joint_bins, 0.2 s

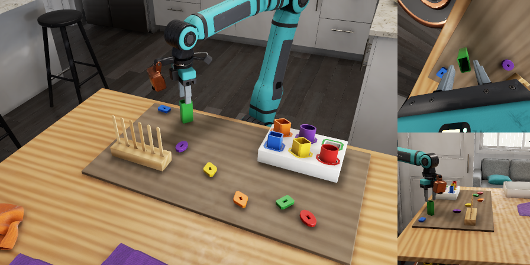R joints 11 -20 115 0 84 18, 443 -73 983, 0 0 -100, 48 88 0, 44. Camera 1287 686 1652, -62 -52 -59, -62 78 -4

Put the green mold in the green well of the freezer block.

127 128 133 128 123 130 101
